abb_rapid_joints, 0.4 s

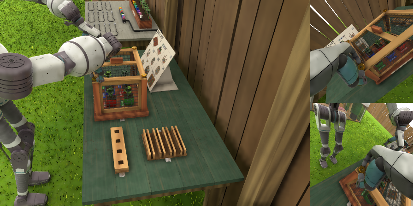R joints 78 54 -81 103 114 -75 -78, 541 -178 251, 0 2 -100, -51 86 2, 18, tips 24 31 133, 25 84 135, 9 54 93. L joints 62 61 -70 131 38 -72 62, 539 176 253, 0 -1 -100, -98 18 0, 17, tips 25 -32 133, 25 -85 136, 9 -54 93. Torso joints 564. Base. Camera 576 -1374 939, 18 80 -58, 98 -20 3
T_ROB_R: MoveAbsJ [77.6,53.8,-80.7,102.7,113.9,-75.3,-78.5], vmax, fine, tool0;
T_ROB_R: g_MoveTo 17.5;
T_ROB_R: Set_thumb [24.2,31.4,133.4];
T_ROB_R: Set_index [25.4,84.3,135.0];
T_ROB_R: Set_middle [8.7,54.4,92.7];
T_ROB_L: MoveAbsJ [62.3,61.2,-70.4,131.4,38.1,-71.6,61.7], vmax, fine, tool0;
T_ROB_L: g_MoveTo 17.2;
T_ROB_L: Set_thumb [24.6,-31.7,133.0];
T_ROB_L: Set_index [25.3,-84.7,135.6];
T_ROB_L: Set_middle [8.9,-54.0,92.6];
Set_torso [563.8];
Set_base [0.0,0.0,0.0];

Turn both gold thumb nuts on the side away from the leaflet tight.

T_ROB_R: MoveAbsJ [79.7,46.5,-82.5,97.3,114.4,-92.6,-100.4], vmax, fine, tool0;
T_ROB_R: g_MoveTo 10.4;
T_ROB_R: Set_thumb [24.2,36.4,133.4];
T_ROB_R: Set_index [26.4,79.3,135.0];
T_ROB_R: Set_middle [8.7,54.4,92.8];
T_ROB_L: MoveAbsJ [60.2,53.9,-69.0,132.4,30.2,-94.2,85.6], vmax, fine, tool0;
T_ROB_L: g_MoveTo 9.7;
T_ROB_L: Set_thumb [24.6,-36.7,133.0];
T_ROB_L: Set_index [26.3,-78.9,135.0];
T_ROB_L: Set_middle [8.9,-54.0,92.7];
Set_base [0.0,0.1,0.0];
